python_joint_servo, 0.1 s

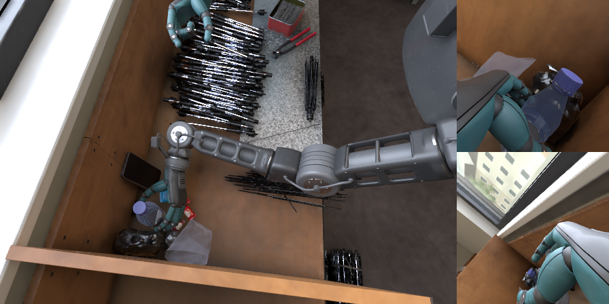R joints 57 32 -51 88 -66 38 -147, 595 29 334, -33 93 -16, 94 34 0, 33, tips 15 14 124, 15 80 126, 6 43 74, -10 41 66. L joints 40 2 -18 51 -55 -95 165, 680 378 72, 66 59 -46, 67 -74 0, 73, tips 15 -3 124, 21 -91 125, 4 -91 125, -12 -91 122. Torso joints 286. Base. Camera 468 478 775, 4 -39 -92, -99 -11 0
right.servo_j([0.988, 0.555, -0.892, 1.539, -1.158, 0.668, -2.558])
right.gripper.move(0.033)
right.move_thumb(0.015, 0.014, 0.124)
right.move_index(0.015, 0.080, 0.126)
right.move_middle(0.006, 0.043, 0.074)
right.move_ring(-0.010, 0.041, 0.066)
left.servo_j([0.705, 0.036, -0.317, 0.892, -0.959, -1.652, 2.877])
left.gripper.move(0.073)
left.move_thumb(0.015, -0.003, 0.124)
left.move_index(0.021, -0.091, 0.125)
left.move_middle(0.004, -0.091, 0.125)
left.move_ring(-0.012, -0.091, 0.122)
torso.move(0.286)
base.move(0.000, 0.000, 0.000)

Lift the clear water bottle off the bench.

left.servo_j([0.706, 0.036, -0.317, 0.891, -0.959, -1.651, 2.877])
left.gripper.move(0.064)
left.move_thumb(0.015, -0.009, 0.124)
left.move_index(0.021, -0.084, 0.125)
left.move_middle(0.004, -0.086, 0.125)
left.move_ring(-0.012, -0.086, 0.122)
